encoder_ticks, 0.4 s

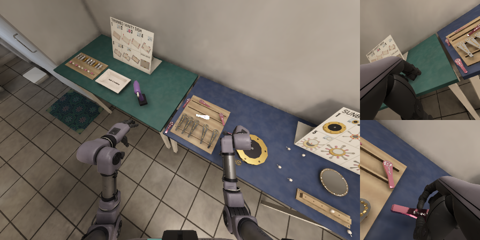R joints -3 2 106 -22 -74 40, 446 -343 42, 0 0 -100, 78 -62 0, 6, tips 13 31 108, 22 59 110, 5 45 63, -12 42 56, -27 39 52. L joints -9 11 139 17 -84 -4, 409 260 171, 13 -4 -99, -96 26 -14, 96, tips 15 12 123, 26 -105 124, 5 -106 125, -16 -106 122, -40 -102 103. Torso joints 634. Base. Head 0 66. Camera 220 0 786, 41 0 -91, 0 -100 0
2014,2066,3252,1800,1210,2499,6,13,31,108,22,59,110,5,45,63,-12,42,56,-27,39,52,1950,2171,3628,2243,1087,2008,96,15,12,123,26,-105,124,5,-106,125,-16,-106,122,-40,-102,103,634,0,0,2048,2049,2798

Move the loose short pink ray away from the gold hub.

2022,2067,3282,1805,1173,2484,0,19,49,99,21,41,99,5,45,63,-12,43,55,-27,40,51,1950,2171,3628,2243,1087,2008,96,15,12,123,26,-105,124,5,-106,125,-16,-106,122,-40,-102,103,634,0,0,2048,2048,2798
